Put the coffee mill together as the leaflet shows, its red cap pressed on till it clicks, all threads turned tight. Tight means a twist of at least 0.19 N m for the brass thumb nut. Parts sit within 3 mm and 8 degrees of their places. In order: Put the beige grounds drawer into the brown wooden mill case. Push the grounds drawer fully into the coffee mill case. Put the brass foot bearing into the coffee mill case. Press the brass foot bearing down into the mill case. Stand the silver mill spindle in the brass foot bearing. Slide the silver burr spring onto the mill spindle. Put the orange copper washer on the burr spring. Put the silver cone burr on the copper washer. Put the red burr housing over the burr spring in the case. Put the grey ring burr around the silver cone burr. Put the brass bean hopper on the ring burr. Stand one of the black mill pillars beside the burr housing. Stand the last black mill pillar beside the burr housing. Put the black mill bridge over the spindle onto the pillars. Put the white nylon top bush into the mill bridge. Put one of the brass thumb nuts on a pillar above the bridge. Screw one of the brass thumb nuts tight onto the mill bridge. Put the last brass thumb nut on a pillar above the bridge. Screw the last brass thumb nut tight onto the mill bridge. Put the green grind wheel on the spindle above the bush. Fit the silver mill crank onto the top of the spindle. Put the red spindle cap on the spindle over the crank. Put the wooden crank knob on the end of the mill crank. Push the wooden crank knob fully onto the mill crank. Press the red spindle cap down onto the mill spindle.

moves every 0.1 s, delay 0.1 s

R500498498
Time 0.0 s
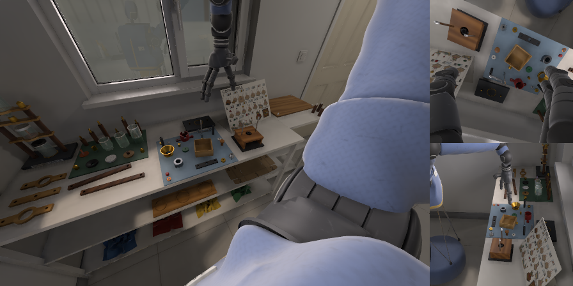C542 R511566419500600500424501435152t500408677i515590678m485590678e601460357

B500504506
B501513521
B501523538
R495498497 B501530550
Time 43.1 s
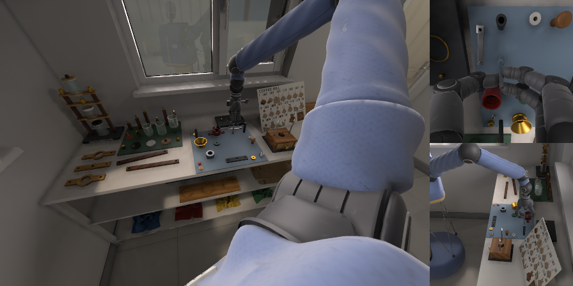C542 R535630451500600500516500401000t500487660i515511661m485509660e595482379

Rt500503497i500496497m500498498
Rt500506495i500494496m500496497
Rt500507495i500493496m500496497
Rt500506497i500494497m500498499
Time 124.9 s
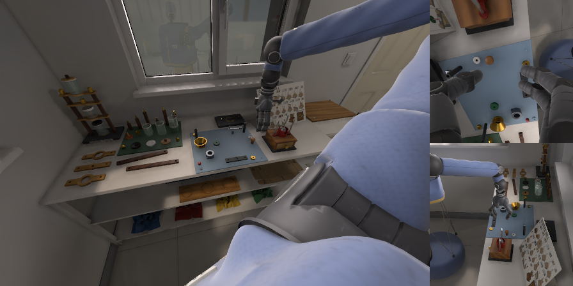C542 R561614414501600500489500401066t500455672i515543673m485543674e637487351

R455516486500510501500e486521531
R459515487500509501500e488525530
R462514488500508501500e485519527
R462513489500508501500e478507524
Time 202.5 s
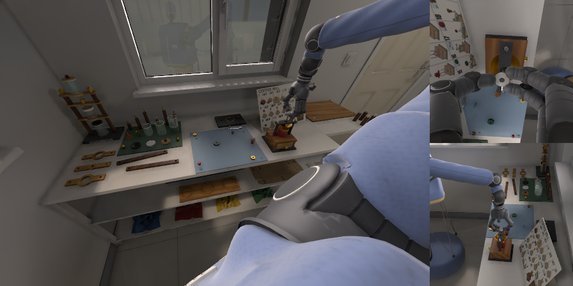C542 R610602429499600505517505401014t500479658i515516660m485516660e648479328

R499500498501500501500
R498501498
R499502498501500501500
R499503498
R499503498
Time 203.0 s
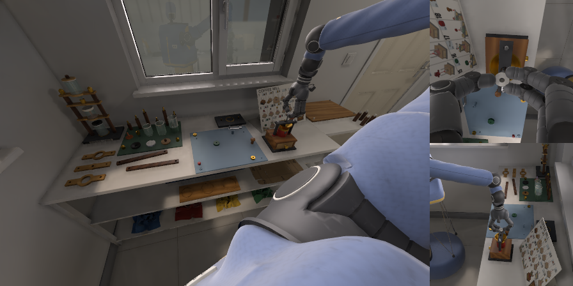C542 R610604429498600506516506402014t500479658i515516660m485516660e649481327

R499503499
R499504499
R500504498
R500504498
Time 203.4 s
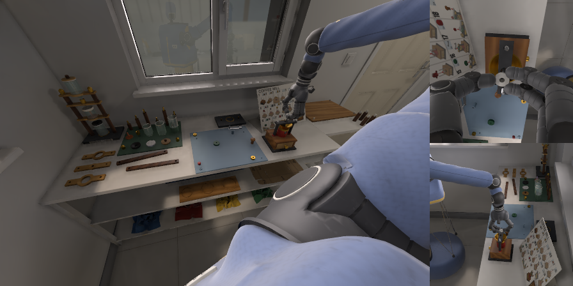C542 R609606429498600506516506402014t500479658i515516660m485516660e650482327

R500503499
R500504499
R500504498i500498500m500497499
R500504498
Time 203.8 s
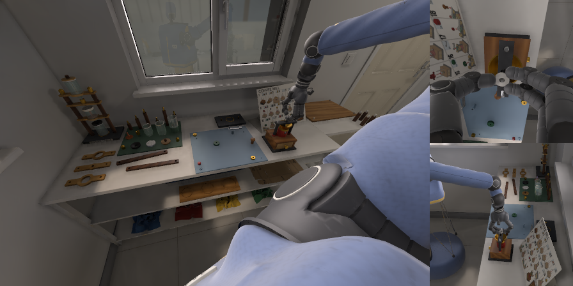C542 R609608429498600506516506402014t500479658i515516660m485516660e650483328

R500503498
R499503498m500498499
R498503497t500502499i500499499
R498503497
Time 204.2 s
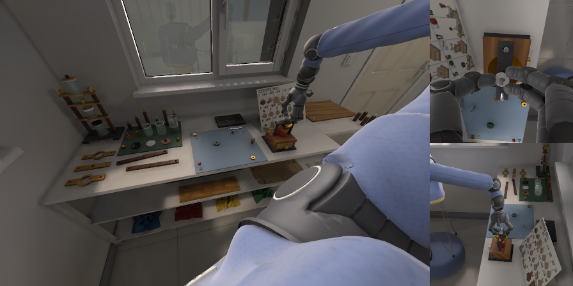C542 R609611429498600506516506402014t500479658i515516660m485515660e650484329

R499503497
R499503497i500498499
R500504498
R500504498
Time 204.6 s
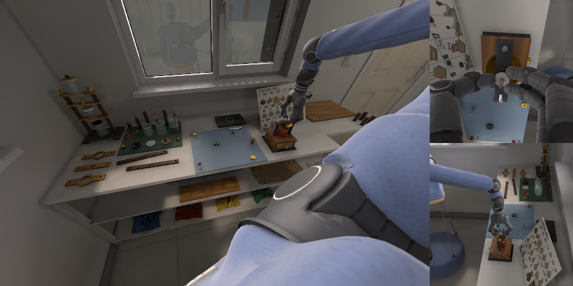C542 R609613428498600506516506402014t500479658i515516660m485515660e651485329

R500503498
R499501499
hold
hold
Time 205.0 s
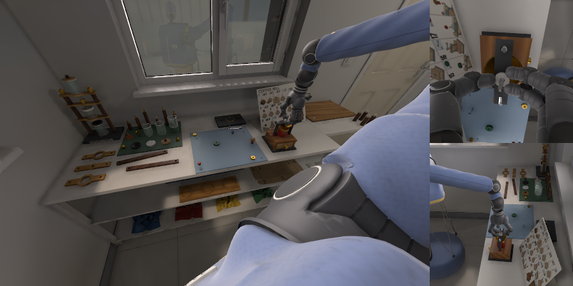C542 R609614428498600506516506402014t500479658i515516660m485515660e651485330

R500499499t500503499
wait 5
Rt500502499m500499499
Rt500501500i500499500m500499500
Rt500499500i500501500m500501500
Rt500497500i500503500m500503500
Rt500496500i500504500m500504500
Rt500494500i500508500m500508500
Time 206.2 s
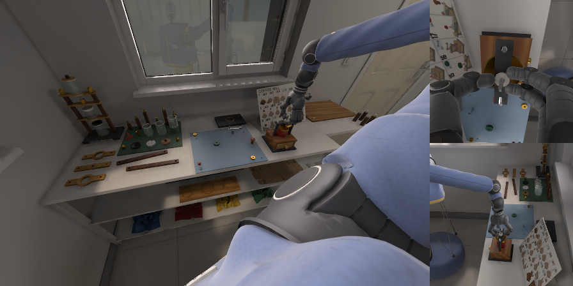C542 R609614428498600506516506402019t500477659i515518660m485518660e651485330

R500498498t500497500i500508500m500508500
Ri500507501m500508500
Ri500505501
Ri500500501m500500501
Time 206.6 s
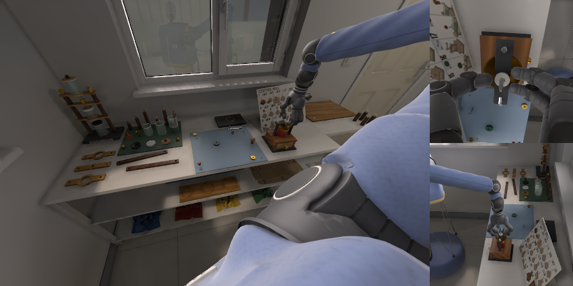C542 R609614428498600506516506402031t500473659i515526660m485527660e651485329

Ri500498500m500498500
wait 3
Rt500502499i500498499m500498499
Rt500500499i500499500m500499500
Rt500502499i500498499m500498499
R499496499i500498499
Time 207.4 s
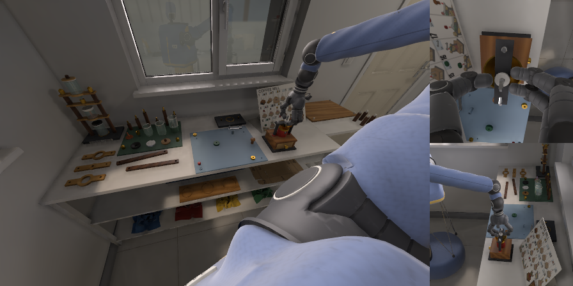C542 R609614428498600506516506402027t500474658i515524660m485524660e651485329

R499492499t500501501i500500501m500500501
R500489499499500500500t500500501i500501501m500500501
R500489500496500499500
R500492501495500498500
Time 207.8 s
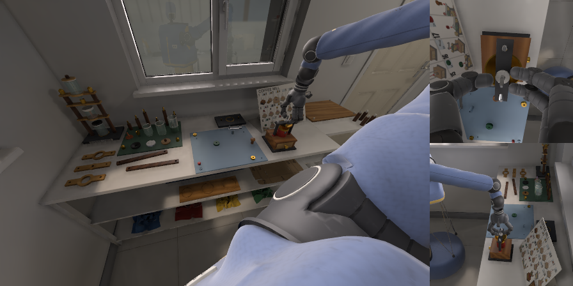C542 R609611428498600503516503401026t500475658i515523660m485524660e649484331

hold
hold
hold
R500497498
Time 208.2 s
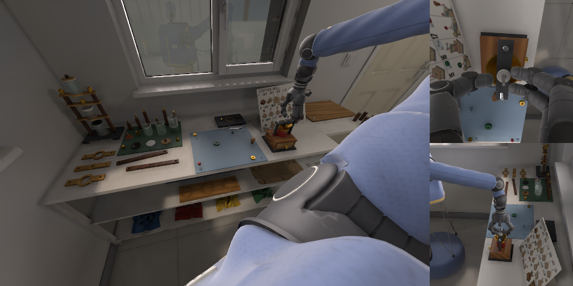C542 R609610428500600501517501401026t500475658i515524660m485524660e648483332

hold
hold
hold
hold
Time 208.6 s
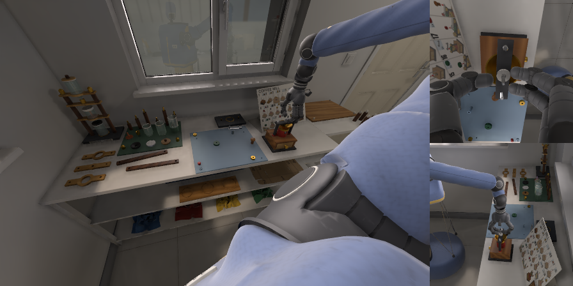C542 R609610428500600501517501401026t500475658i515524660m485524660e648483332

Rt500507500i500493500m500493500
R499497498t500501500i500499500m500499500
Rt500502499i500498499m500498499
Rt500503500i500495500m500495500
R500499499i500495500m500495500
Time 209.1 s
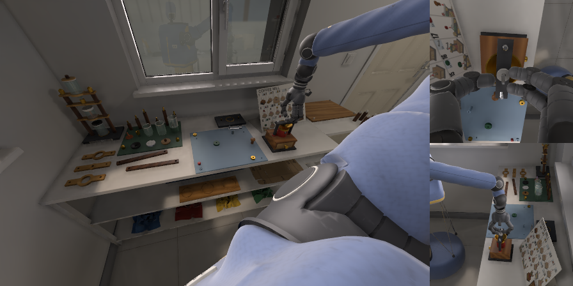C542 R609610428500600501517501401020t500478658i515521660m485520660e648483332

Ri500495500m500495500
Rt500503500i500496500m500496500
Rt500503500
Rt500499500i500499500m500499500
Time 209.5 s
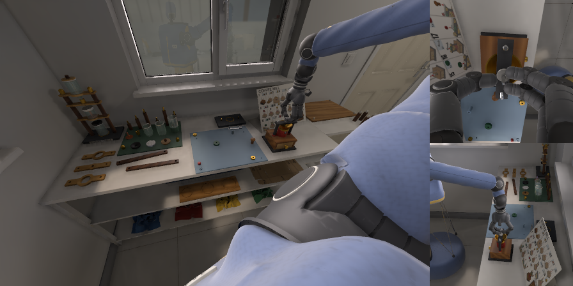C542 R609610428500600501517501401009t500483659i515514660m485514660e648483332

Rt500502499i500497499m500498499
R500499498t500499500i500499500m500499500
R500501498t500503499i500498499m500498499
R500503498t500501500i500501500m500500501
R500504499i500499500m500499500
